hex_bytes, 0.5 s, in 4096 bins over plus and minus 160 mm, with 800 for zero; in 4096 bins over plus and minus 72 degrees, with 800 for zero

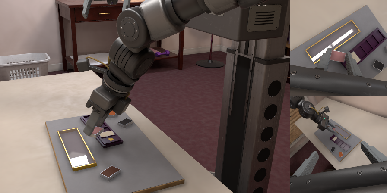R -120 122 986, -11 63 -77, -98 5 19, 110. L -120 350 695, -45 87 18, 39 1 92, 37. Camera 427, 0 37 93, 100 -1 0

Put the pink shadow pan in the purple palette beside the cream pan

8008008008008008000008A9B2B977643807B21C3C
